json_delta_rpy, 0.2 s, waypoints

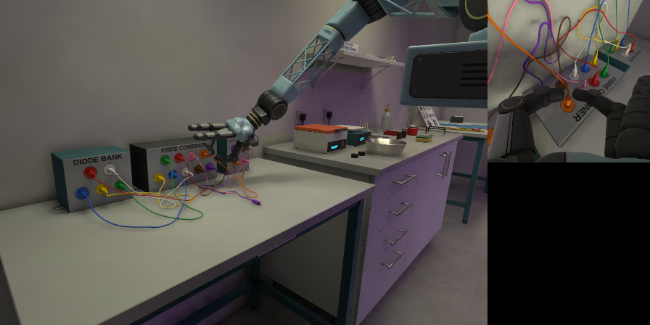R 799 -2 104, 47 60 -65, 7 71 70, 12, tips 0 -19 158, 30 122 159, 0 16 160, -30 125 157. Camera 68 702 330, 62 -74 -24, -76 -65 2

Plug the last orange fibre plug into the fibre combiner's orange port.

{"arm": {"position": {"x": 0.2, "y": 0.7, "z": -0.1}, "rotation": {"roll": 0.0, "pitch": 0.0, "yaw": 0.1}, "grip": 0.01, "thumb": {"thumb_x": 0.0, "thumb_y": 4.5, "thumb_z": 0.0}, "index": {"index_x": 0.0, "index_y": 3.2, "index_z": -3.1}, "middle": {"middle_x": 0.0, "middle_y": -5.2, "middle_z": 0.0}, "ring": {"ring_x": 0.0, "ring_y": -0.1, "ring_z": 0.1}}}
